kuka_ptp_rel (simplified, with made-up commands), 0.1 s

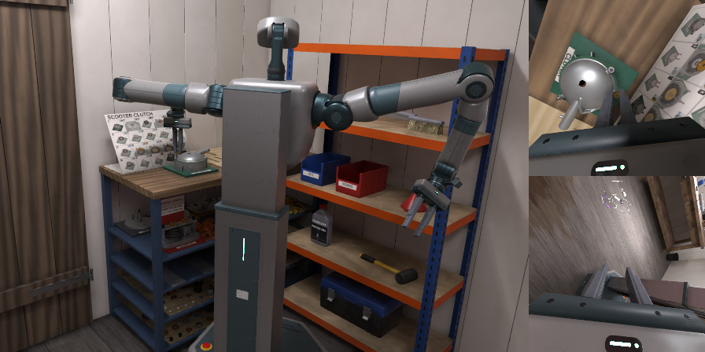R joints 11 112 -77 124 -71 62 -34, 16 -529 899, -64 30 -71, -31 74 60, 42. L joints 68 97 -79 109 -91 79 -152, 385 632 952, 0 0 -100, -28 96 0, 12. Torso joints 746. Base. Camera -1478 -582 1470, 89 36 -28, 38 -92 4

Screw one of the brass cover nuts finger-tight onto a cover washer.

R: GRIP(42.6)
L: PTP_REL {A1 -0.01, A2 0.04, A3 -0.01, A4 -0.03, A5 0.03, A6 -0.04, A7 0.14}
L: GRIP(26.1)
